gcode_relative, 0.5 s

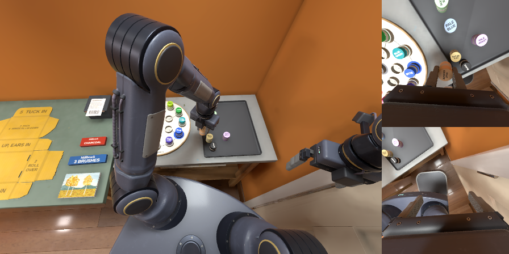R 261 -229 313, 0 0 -100, 0 -100 0, 110. L 400 114 108, 0 0 -100, -20 -98 0, 31. Base. Head 22 58. Camera 35 25 730, 49 20 -85, 38 -93 0

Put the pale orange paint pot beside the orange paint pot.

T1 G91 G1 X0.1 Y0.3 Z0.0
T2 G91 G1 X-1.1 Y117.4 Z0.2 A0.1 B-0.2 C8.8 S0.0
